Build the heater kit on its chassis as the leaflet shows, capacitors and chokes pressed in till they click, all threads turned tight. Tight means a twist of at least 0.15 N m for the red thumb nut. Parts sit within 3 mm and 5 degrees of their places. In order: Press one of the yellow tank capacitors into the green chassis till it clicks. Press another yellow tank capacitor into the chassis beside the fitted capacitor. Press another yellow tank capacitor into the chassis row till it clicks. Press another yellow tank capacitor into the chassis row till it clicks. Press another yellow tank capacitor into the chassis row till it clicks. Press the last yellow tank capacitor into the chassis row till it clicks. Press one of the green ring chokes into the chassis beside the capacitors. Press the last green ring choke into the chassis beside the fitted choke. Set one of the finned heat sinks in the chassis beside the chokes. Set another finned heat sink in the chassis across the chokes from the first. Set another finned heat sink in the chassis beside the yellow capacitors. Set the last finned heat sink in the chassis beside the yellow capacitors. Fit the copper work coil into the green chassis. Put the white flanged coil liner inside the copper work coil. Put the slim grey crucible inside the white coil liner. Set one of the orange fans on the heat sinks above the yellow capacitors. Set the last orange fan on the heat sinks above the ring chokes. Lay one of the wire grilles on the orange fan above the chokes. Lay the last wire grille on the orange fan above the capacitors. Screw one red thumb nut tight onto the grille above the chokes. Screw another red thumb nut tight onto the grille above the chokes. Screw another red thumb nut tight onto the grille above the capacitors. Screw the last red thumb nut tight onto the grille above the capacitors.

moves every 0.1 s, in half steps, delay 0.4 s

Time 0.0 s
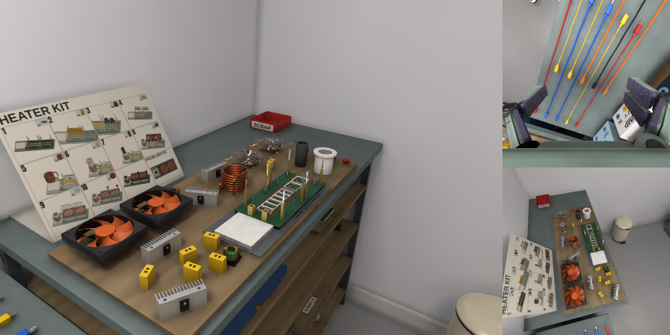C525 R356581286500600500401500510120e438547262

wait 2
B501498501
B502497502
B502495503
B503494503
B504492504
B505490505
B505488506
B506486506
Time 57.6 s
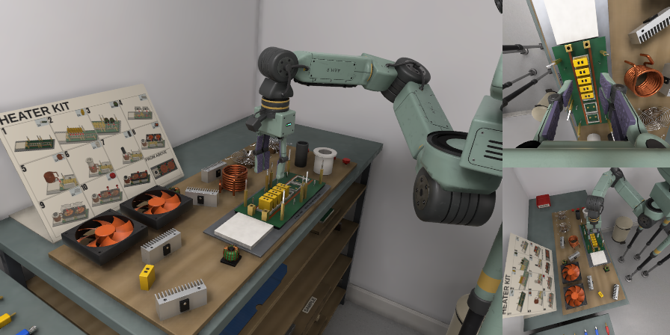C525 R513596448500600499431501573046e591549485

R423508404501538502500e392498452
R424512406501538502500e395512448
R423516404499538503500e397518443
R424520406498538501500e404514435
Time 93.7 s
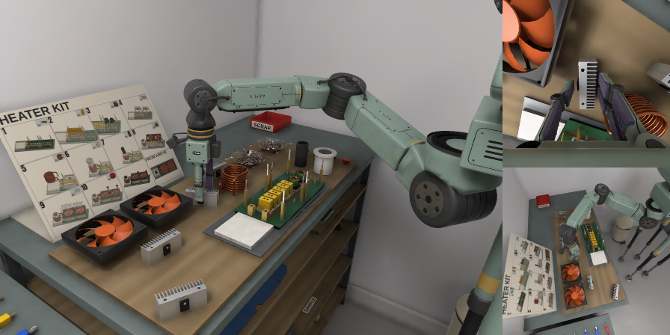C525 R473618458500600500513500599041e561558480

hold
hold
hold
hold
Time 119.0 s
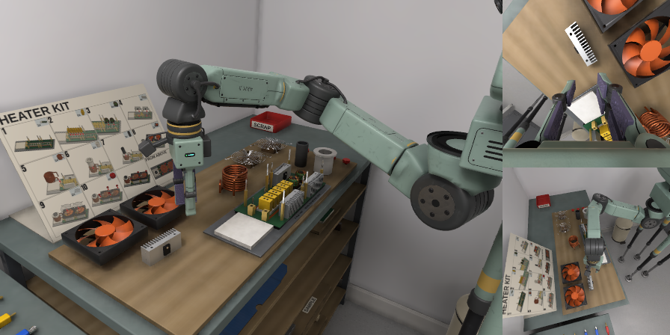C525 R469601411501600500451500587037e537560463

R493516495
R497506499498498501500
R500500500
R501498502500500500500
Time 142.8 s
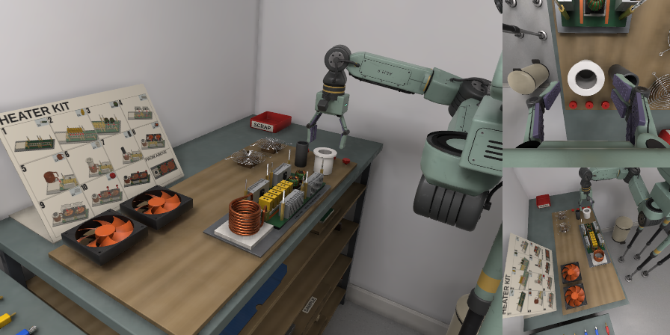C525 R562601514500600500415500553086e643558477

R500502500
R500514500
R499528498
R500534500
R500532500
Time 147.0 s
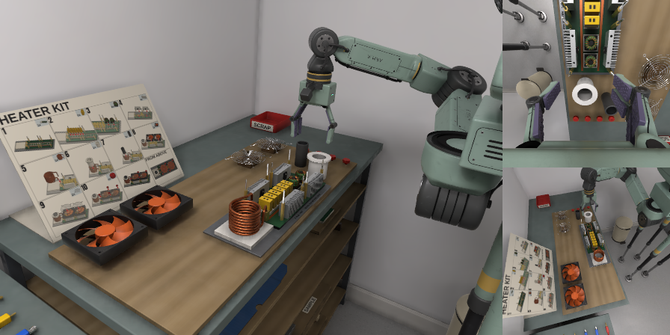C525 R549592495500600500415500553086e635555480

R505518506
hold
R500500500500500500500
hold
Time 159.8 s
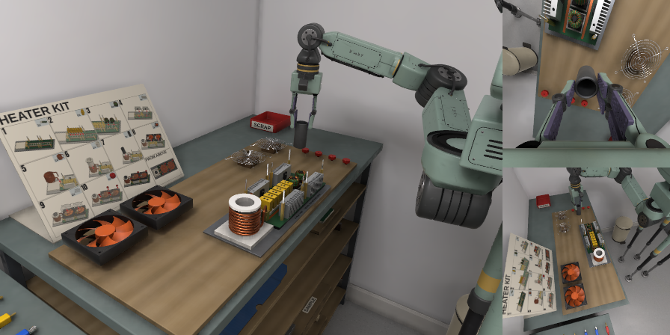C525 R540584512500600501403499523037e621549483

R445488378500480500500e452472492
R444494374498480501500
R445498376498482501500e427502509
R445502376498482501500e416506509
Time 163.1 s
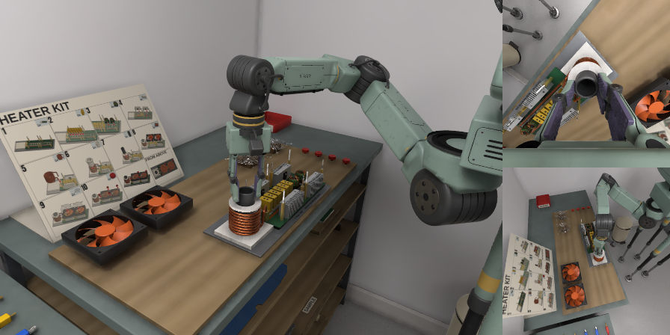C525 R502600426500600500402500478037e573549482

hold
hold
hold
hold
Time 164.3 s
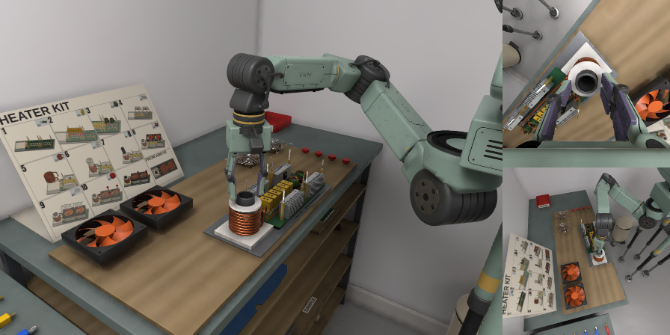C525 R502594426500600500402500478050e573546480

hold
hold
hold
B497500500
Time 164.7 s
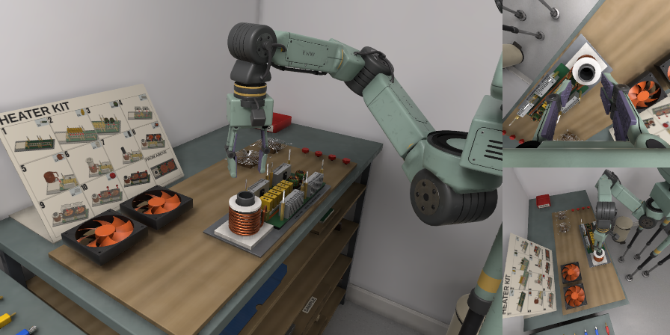C525 R502583426500600500403500478050e573542478

B488500500
B475500500
B461500500
B450500499
B441500499
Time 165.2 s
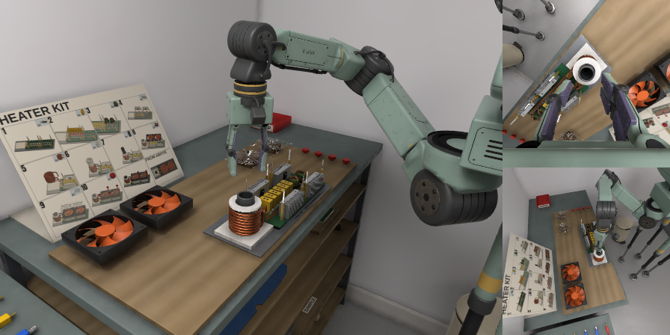C525 R503583425500600500402500478050e574542477

B435500499
B433500500
B434500500
B439500500
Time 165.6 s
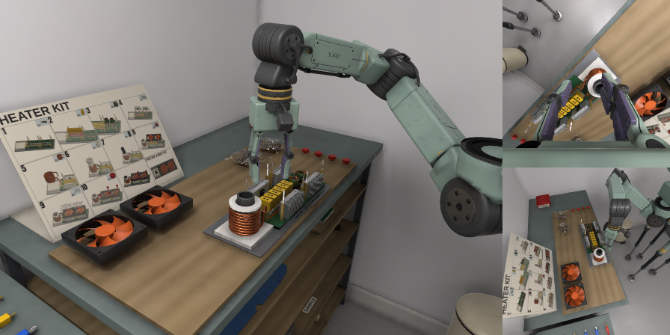C525 R519583415500600500402500478050e590542467

B445500499
B453500499
R500500500 B465500500
B478500500
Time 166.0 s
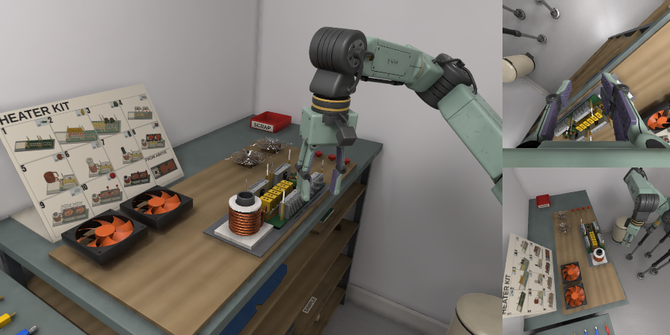C525 R541583400500600500402500478050e612542452

B491500500
hold
hold
hold
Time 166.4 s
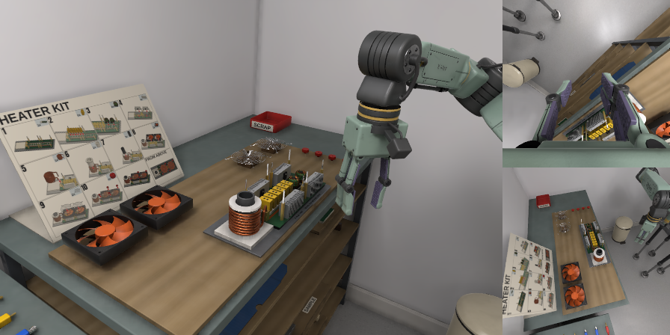C525 R555583391500600500402500478050e626542443

hold
hold
hold
hold
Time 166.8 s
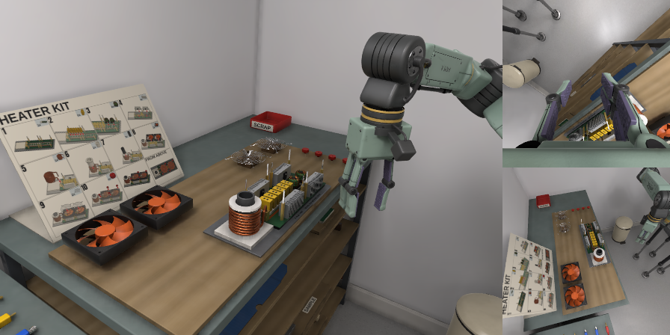C525 R555583391500600500402500478050e626542443

R499502498498498501500
R497506493495496503500e505500502
R494512487490494503500e510498502
R492516479485490505500e512498503
R487520473479488508500e517502507
R484522468475486512500e521502507
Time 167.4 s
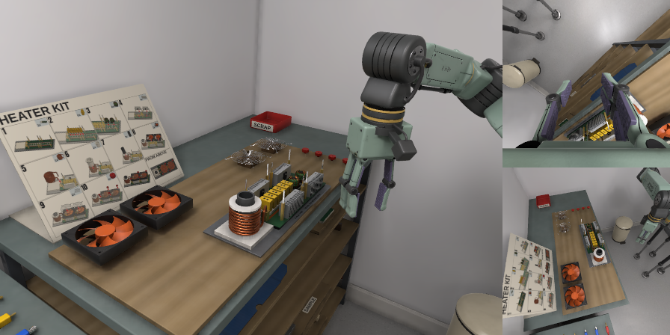C525 R555583391500600499403499477050e626542443

R481524465472484516500e527502509
R479522461468484520500e531504509
R474518459465486524500e534504510
R468512462462488527500e537504511
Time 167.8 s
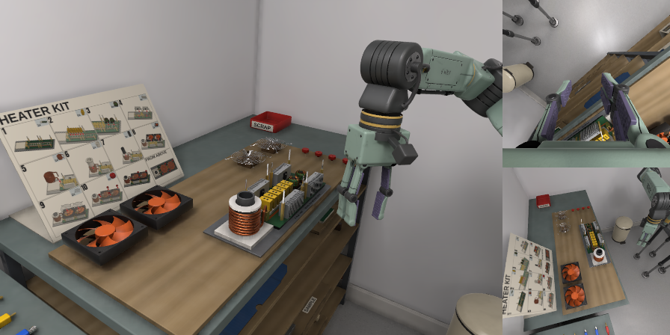C525 R553587386496599487405492471050e629542444

R462506467461490534500e540504509
R457500476463496538500e545506509
R452494488466502543500e546506509
R447486501467508547500e548504508
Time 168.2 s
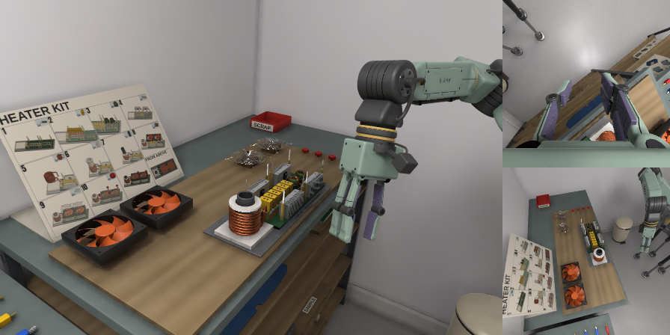C525 R548591378485592464411472465050e636543446

R445482520473514549500e550504507
R446480540480522550500e549506505
R447480559484530550500e551506504
R453482576490534547500e548504503
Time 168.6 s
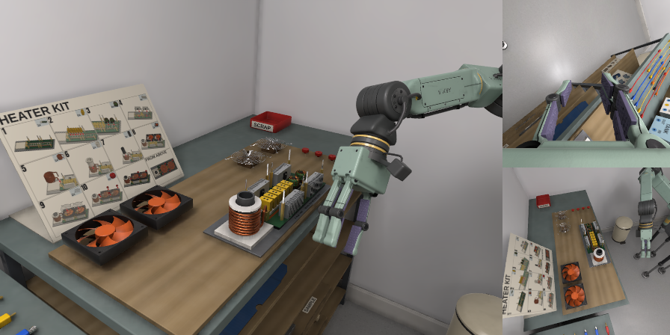C525 R539591374463573443424441474050e644543447

R460486593496538542500e545504501
R471490605502542537500e544504499
R482496613507544532500e544504499
R494500612509544527500e538500497
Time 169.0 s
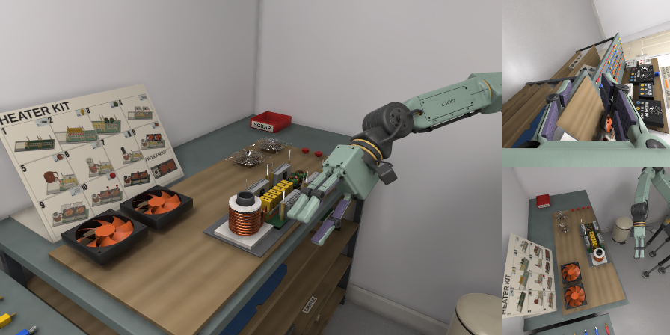C525 R528587382432547443446416495050e654544448

R502506610512544521500e533498495
R510508604512542516500e530500494
R517508594512536512500e526500494
R520510577510530506500e522498496
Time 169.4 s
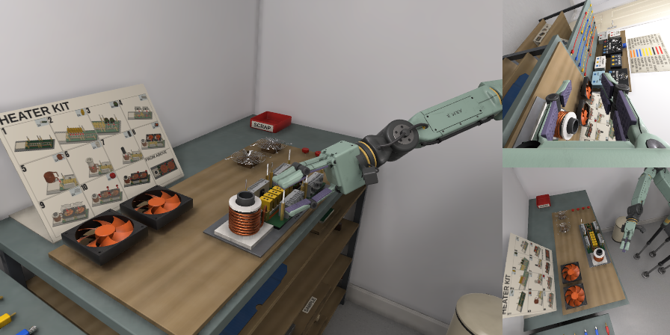C525 R522585404410528467469405505050e662545448

R517508563509524505500e516496497
R516508546508518503500e509498496
R509504527505512502500e505498497
Re502498499
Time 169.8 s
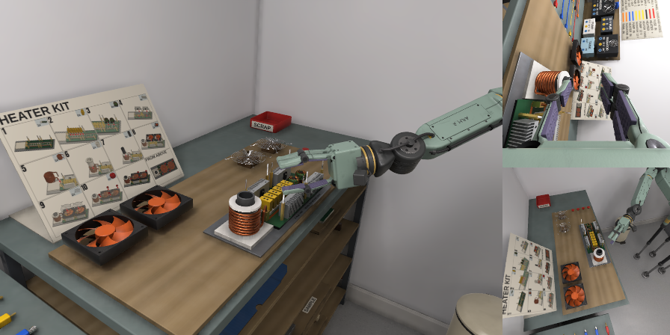C525 R525587424402519495481402504050e668545447

hold
hold
hold
R490488498500504500488
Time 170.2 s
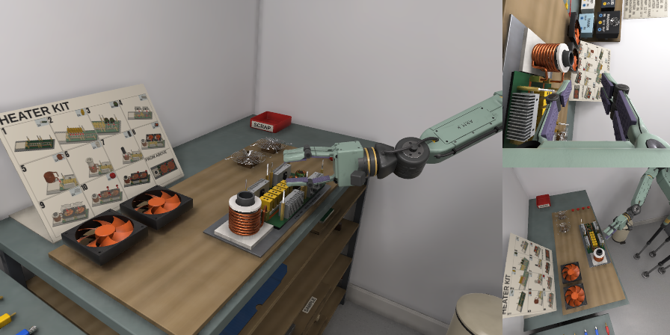C525 R527588433402517507483401501050e670545447

R475476494500508500500e469470491
R444474485500518500500e425470496
R415484481500530500500e380490505
R392500475500538500500e340514509
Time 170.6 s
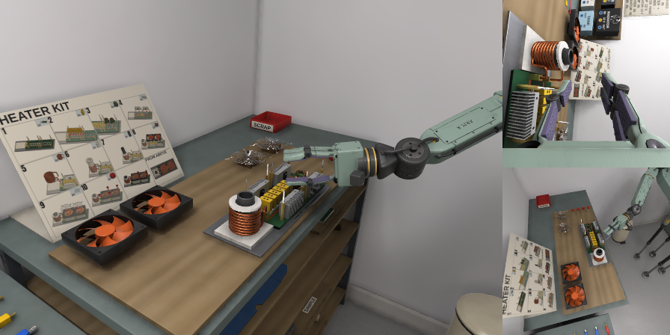C525 R527587433402517508483401502049e669544446

R382514473499542498500e317538502
R380526472501544497500e304542482
R382536473501544497500
R387544473500542500500
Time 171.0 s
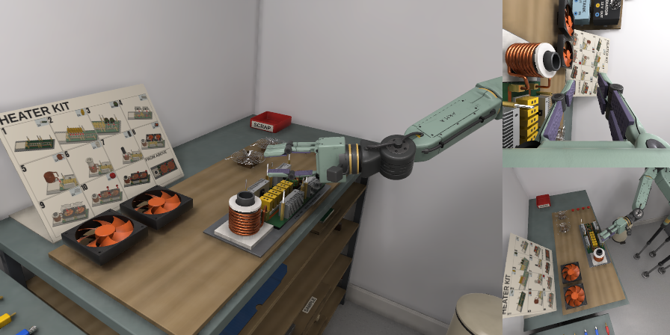C525 R511584429405517526484401505038e648542447

R389556472500540500500e328552417
R398572474500538500500e346564408
R410580475500534500500
R433588481500524500500
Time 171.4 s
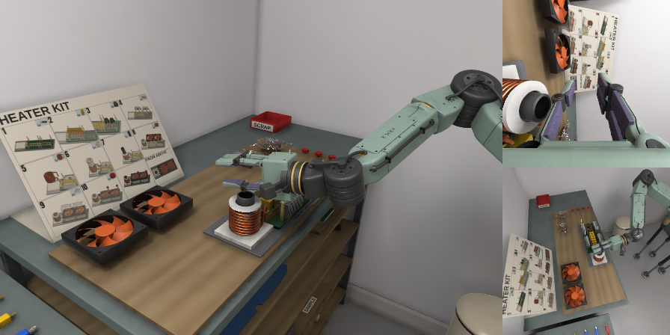C525 R487590424417518552485402510038e609551440

R459588489500514500500
R480572496
R493548499500502500500
R500526500
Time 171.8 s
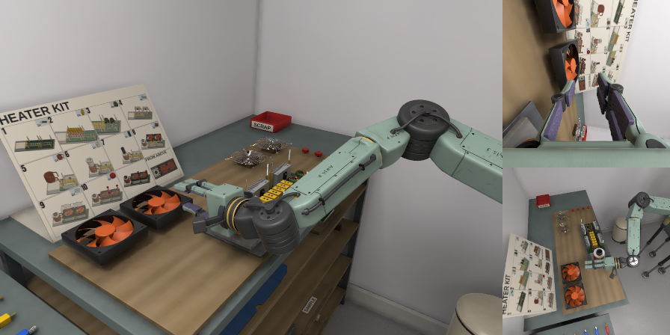C525 R468606419431518570487402513038e583565422

hold
R500500500
hold
hold
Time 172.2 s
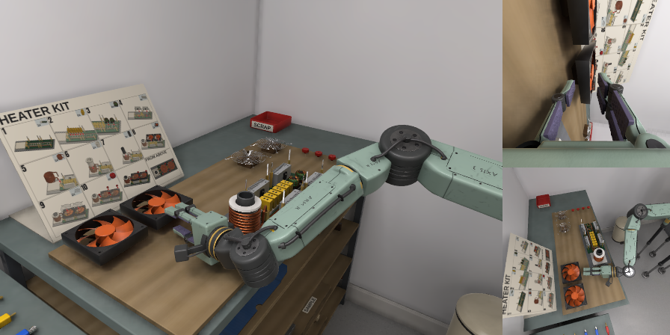C525 R466617419434518573488402513038e578573419

hold
hold
R498502501
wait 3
R492500511
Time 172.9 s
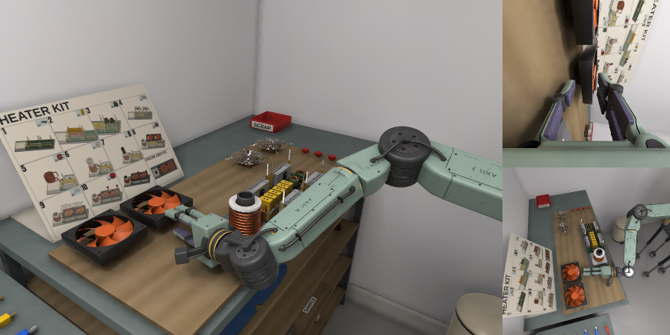C525 R466617419433518572488402513038e578573419

R483502519
R477504527503500501500
R478506524
R480506523500500500500
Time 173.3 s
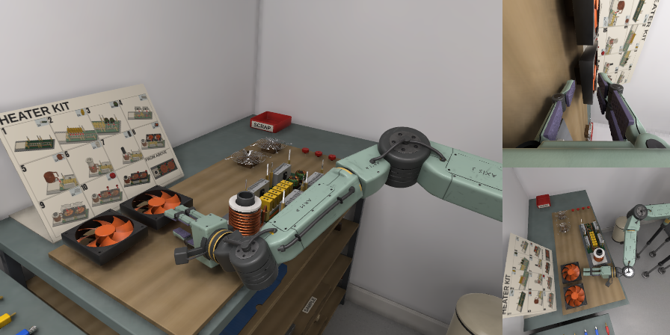C525 R465617419433518572488402513038e578573419

R484504521
R491502513
hold
R500500500
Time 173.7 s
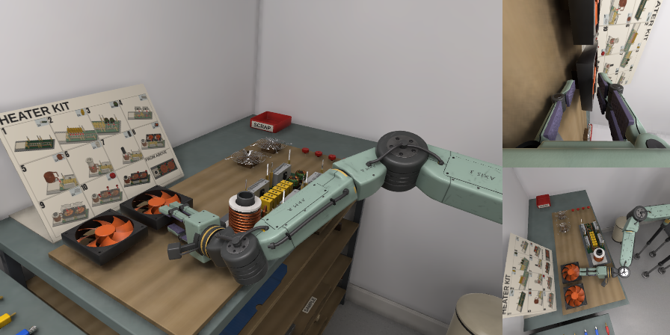C525 R461618424433517573488402513038e577575418

hold
R498500501500500500477
R500500500
hold
hold
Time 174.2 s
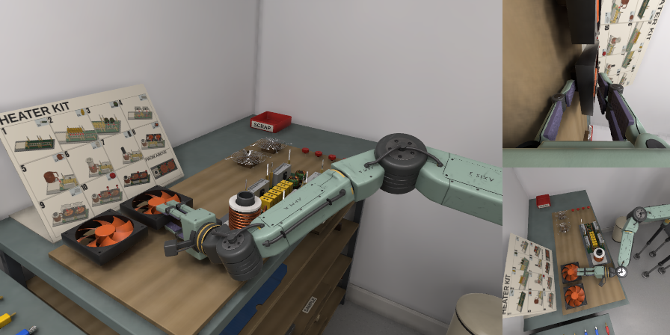C525 R460618426433518572488402513038e577576417

hold
hold
hold
hold
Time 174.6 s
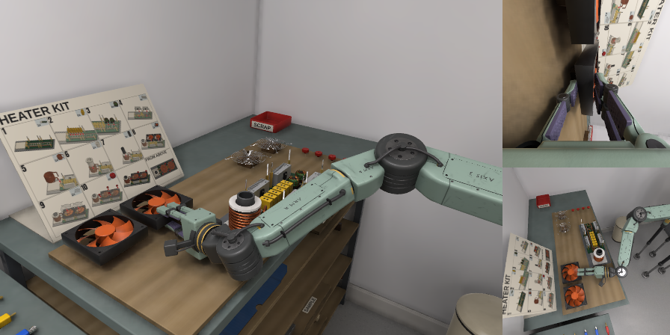C525 R460618426433518572488402513027e577576417

hold
hold
R500486500
R500466500
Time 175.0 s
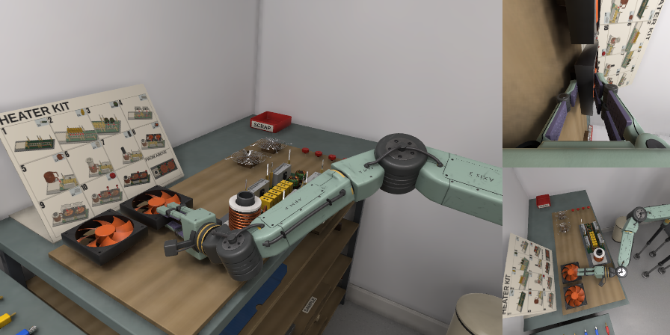C525 R460618426433517573488401512027e577576417

R500444500
R507426501
R530408507503500501500e530434521
R560398513504500503500
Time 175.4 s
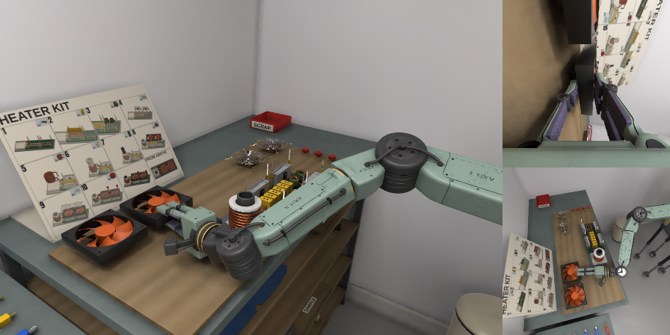C525 R459615426433518572488402513025e578574418

R590406521504502505500
R610430524504502505500
R623456529504500505500
R628472531504500505500
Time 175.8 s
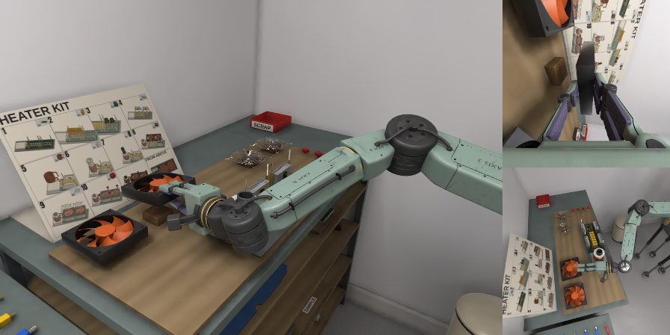C525 R465598427433517572488401512024e584562422

R633488531506502504500e598478559
R635498530506502504500e600496558
R633512531505502506500
R630522530e601512547
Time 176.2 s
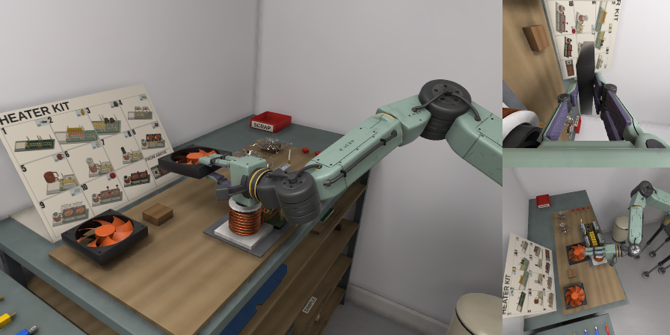C525 R490588432432513572491401510024e603549434

R611530526504502505500e586532545
R591538522e568534536
R556536515504500503500
R532534507
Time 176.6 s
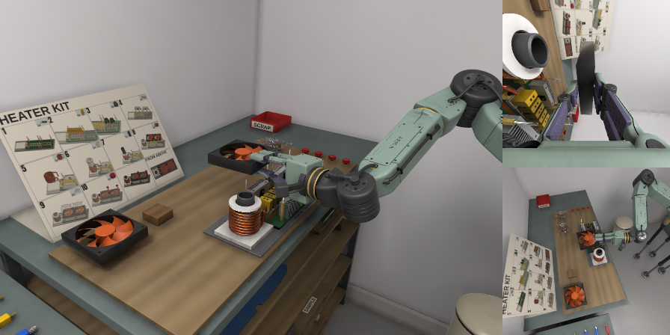C525 R516589438432509573494400506024e623548445

R510520502
hold
R500500500
hold
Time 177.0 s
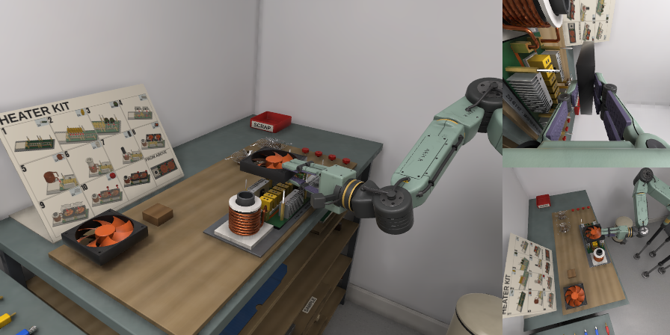C525 R530596441432506573495400504024e633554450

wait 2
R500506500501502502500
R501512502
R501516502
R501516502
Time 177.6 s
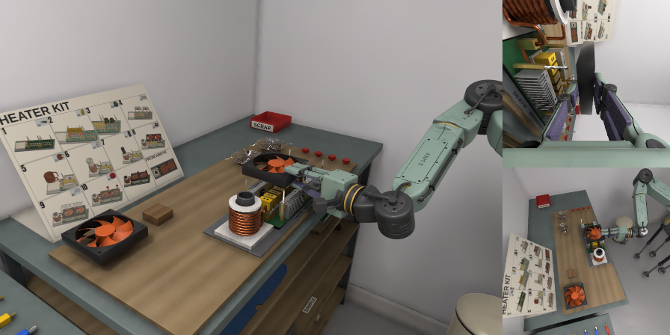C525 R530597441432507573495400504024e633554450

R500514500
R500514500
hold
R499502498501500502500
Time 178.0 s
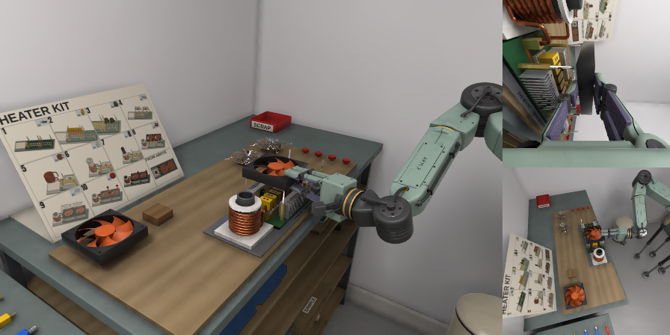C525 R530600442433506574496400504024e632556451

hold
hold
R502510499
R502522499
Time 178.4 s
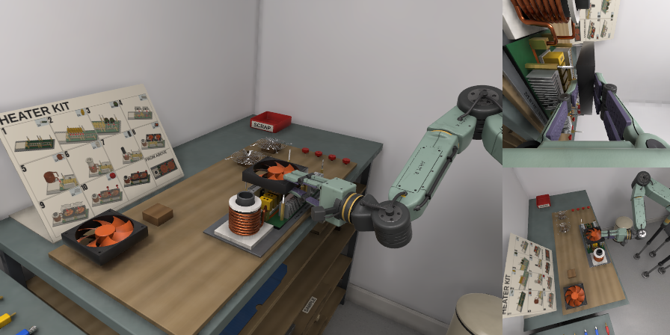C525 R530602442433506574496400504024e631557451

R500530500
R500526500
R500516500
R500506500
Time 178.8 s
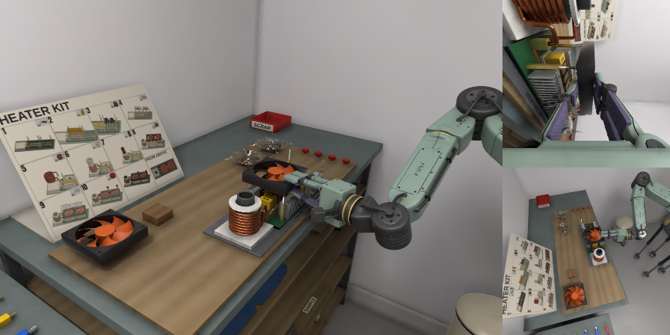C525 R530604442433506574496400504024e630559451

hold
hold
R500496500500500500510
R500494500500500500507
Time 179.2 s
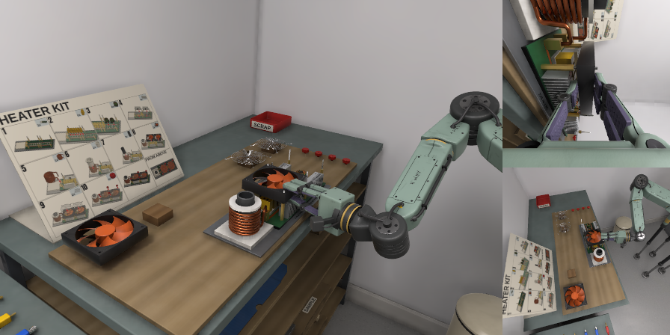C525 R530608442433506574496400504024e629561452

hold
hold
hold
hold
hold
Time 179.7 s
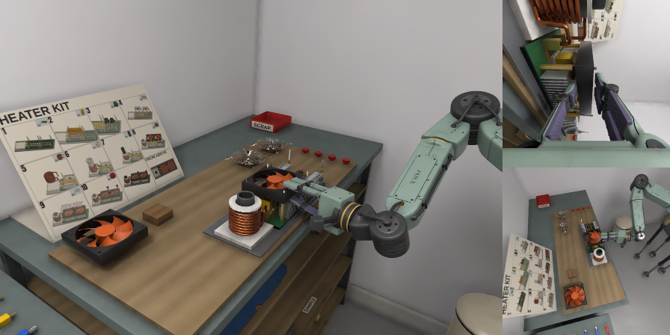C525 R530607442433506574496400504032e629561451

R509500491
R518500482
R523500473
R523494473
R516478479
R504456485
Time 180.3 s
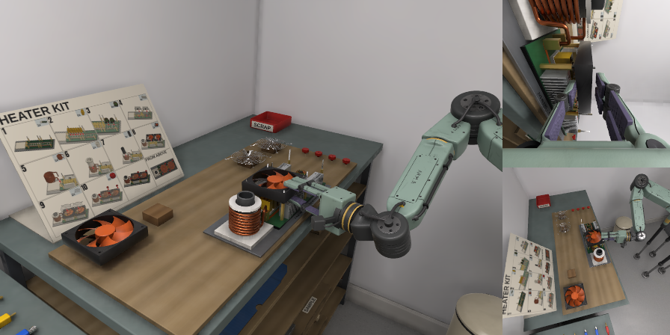C525 R532607440433505574496400504032e629561451

R479438484499498498500
R450426475499496498500
R419438462498494496500
R395460449498490496500
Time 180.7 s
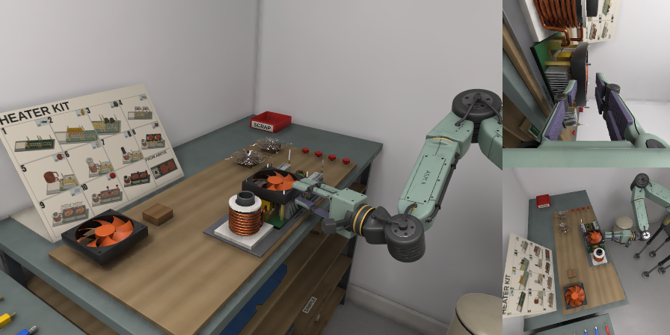C525 R535603436433506574496400504032e629558451

R383484441496488497500e412514469
R380500441496488497500e411524468
R380512441496488497500
R383522441498488496500
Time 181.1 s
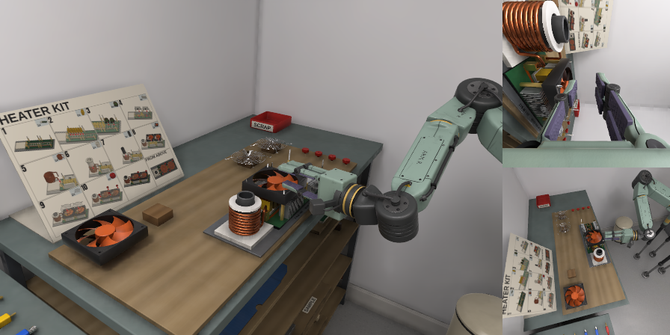C525 R520591428430508571494400505032e621553446

R385530442498488496500
R383536441496488497500
R383544443496488495500e423532442
R385550442496488495500e423520428
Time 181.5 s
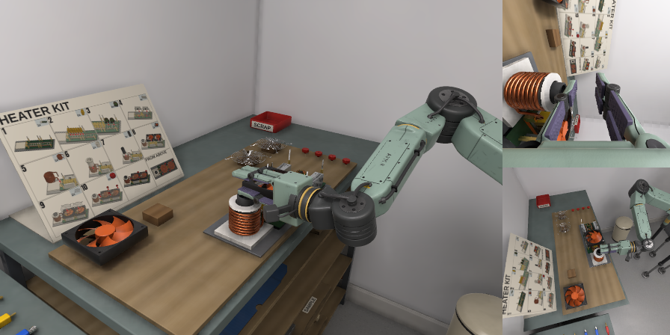C525 R496592416425511565491401507032e602558438

R389554445498488496500e428524426
R397560448498488496500e436522424
R415564457498490496500e447528432
R432560466497492499500e458538445
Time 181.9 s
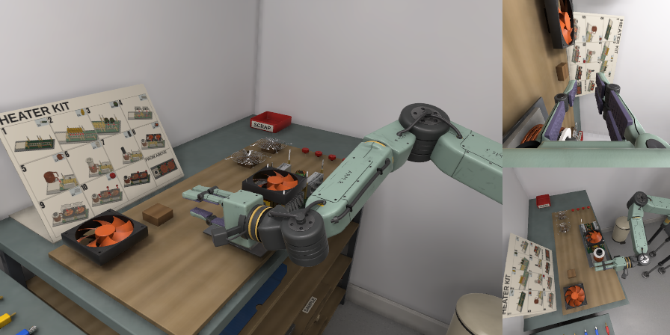C525 R473600405421515559488401509032e586564426

R459550480497494499500
R478542491
R492522497
hold
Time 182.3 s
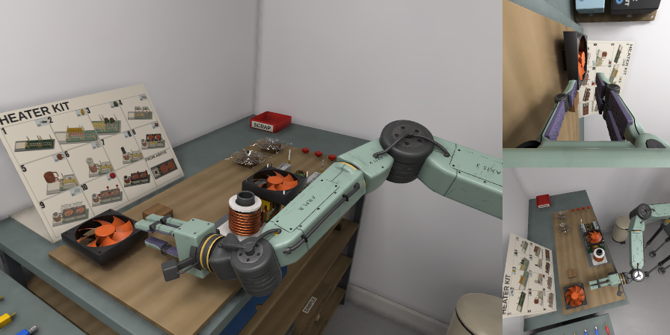C525 R454611396418517554486401509032e574570411

hold
hold
R490504507500500500506
R478504515
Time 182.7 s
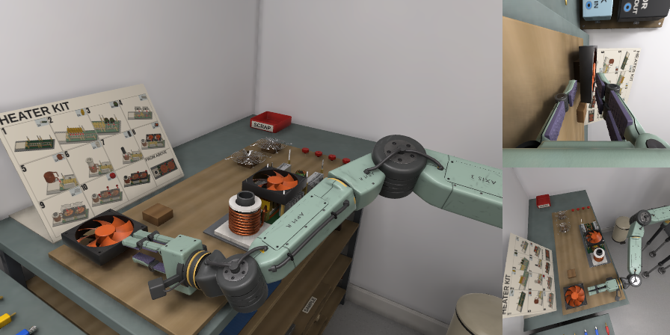C525 R451617394417518553485402510032e572574409

R472506520
R471506518500498500500
R473506518
R477504516
R486504509
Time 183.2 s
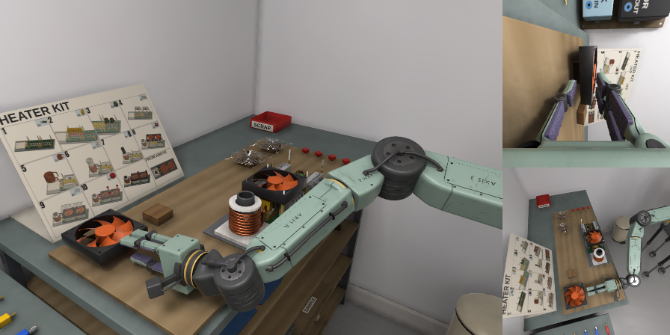C525 R448617396417518553485402510038e572576408

hold
hold
hold
R500500500500500500478
